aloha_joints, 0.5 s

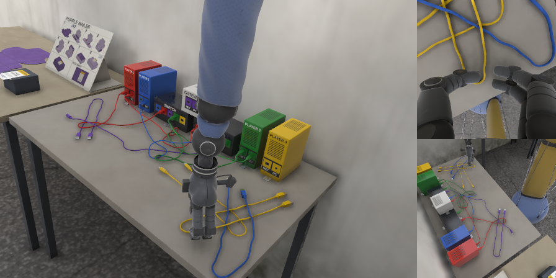R joints 49 104 -117 106 -23 -5 -104, 140 -800 27, -1 1 -100, -99 -16 1, 22, tips 0 -23 158, 15 22 160, -15 22 160. Torso joints 919. Base. Camera -518 -732 673, 86 -9 -50, -4 -99 11
[0.862, 1.824, -2.042, 1.843, -0.410, -0.087, -1.822, 0.15, 0.000, -0.023, 0.158, 0.015, 0.022, 0.160, -0.015, 0.022, 0.160, 0.919, 0.000, 0.000, 0.000]

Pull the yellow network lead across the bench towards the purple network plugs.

[0.846, 1.774, -2.076, 1.806, -0.355, -0.090, -1.808, 0.15, 0.000, -0.023, 0.158, 0.015, 0.023, 0.160, -0.015, 0.022, 0.160, 0.919, 0.000, 0.000, 0.000]
